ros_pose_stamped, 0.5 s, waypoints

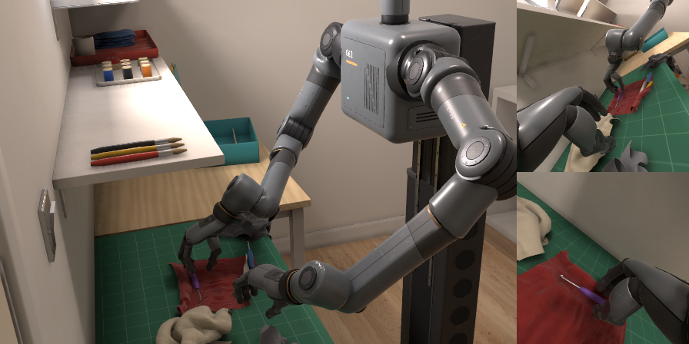R 547 -42 826, 9 -3 -100, 99 -11 10, 25, tips 17 26 123, 25 68 125, 6 68 125, -14 68 121. L 472 235 880, 19 -39 -90, -43 79 -44, 40, tips 17 -19 124, 26 -75 125, 6 -75 125, -15 -75 121. Base. Camera 732 1206 1581, -25 -89 -38, -95 29 -6
right_pose: {position: {x: 0.5468, y: -0.0415, z: 0.8261}, orientation: {x: 0.745, y: 0.665, z: 0.027, w: 0.041}}
right_gripper: {position: 0.0255}
right_thumb: {thumb_x: 0.0165, thumb_y: 0.0259, thumb_z: 0.1233}
right_index: {index_x: 0.0254, index_y: 0.0680, index_z: 0.1246}
right_middle: {middle_x: 0.0056, middle_y: 0.0677, middle_z: 0.1247}
right_ring: {ring_x: -0.0145, ring_y: 0.0682, ring_z: 0.1212}
left_pose: {position: {x: 0.4722, y: 0.2349, z: 0.8805}, orientation: {x: -0.238, y: 0.945, z: -0.220, w: 0.048}}
left_gripper: {position: 0.0402}
left_thumb: {thumb_x: 0.0170, thumb_y: -0.0185, thumb_z: 0.1238}
left_index: {index_x: 0.0261, index_y: -0.0752, index_z: 0.1246}
left_middle: {middle_x: 0.0056, middle_y: -0.0752, middle_z: 0.1248}
left_ring: {ring_x: -0.0151, ring_y: -0.0753, ring_z: 0.1209}
base: {forward: 0.0000, left: 0.0000, turn_left: 0.000}

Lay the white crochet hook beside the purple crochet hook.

right_pose: {position: {x: 0.4478, y: -0.0340, z: 0.8259}, orientation: {x: 0.806, y: 0.592, z: -0.013, w: 0.000}}
right_gripper: {position: 0.0258}
right_thumb: {thumb_x: 0.0166, thumb_y: 0.0256, thumb_z: 0.1234}
right_index: {index_x: 0.0254, index_y: 0.0681, index_z: 0.1246}
right_middle: {middle_x: 0.0056, middle_y: 0.0678, middle_z: 0.1246}
right_ring: {ring_x: -0.0143, ring_y: 0.0677, ring_z: 0.1212}
left_pose: {position: {x: 0.4720, y: 0.2348, z: 0.8807}, orientation: {x: -0.238, y: 0.945, z: -0.220, w: 0.048}}
left_gripper: {position: 0.0397}
left_thumb: {thumb_x: 0.0173, thumb_y: -0.0187, thumb_z: 0.1238}
left_index: {index_x: 0.0266, index_y: -0.0754, index_z: 0.1245}
left_ring: {ring_x: -0.0149, ring_y: -0.0754, ring_z: 0.1208}
base: {forward: 0.0001, left: 0.0000, turn_left: 0.000}
